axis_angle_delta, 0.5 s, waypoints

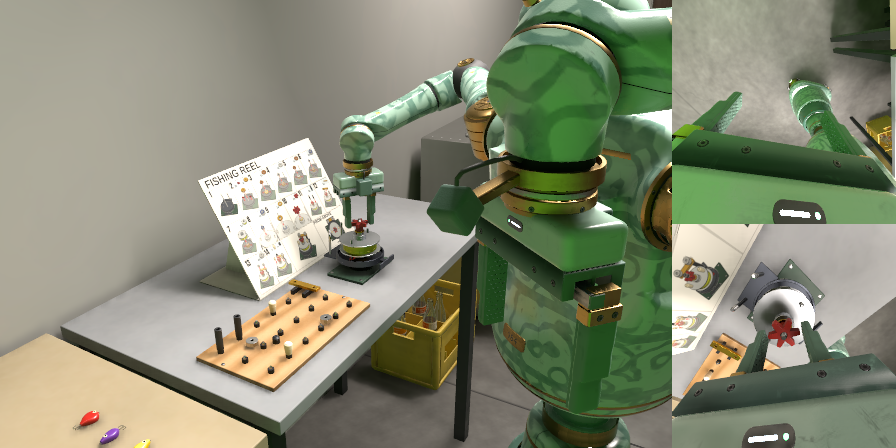R 219 -560 129, 0 0 -100, -100 -7 0, 47. L 390 372 401, 0 0 -100, 0 -100 0, 110. Base. Camera 639 707 670, -25 -89 -38, -96 29 -4

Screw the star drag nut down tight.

right position: 0.1 0.0 0.0; rotation: -0.01 0.00 1.00 62.1
left position: 0.0 0.0 0.0
base: 0.0 0.0 0.0
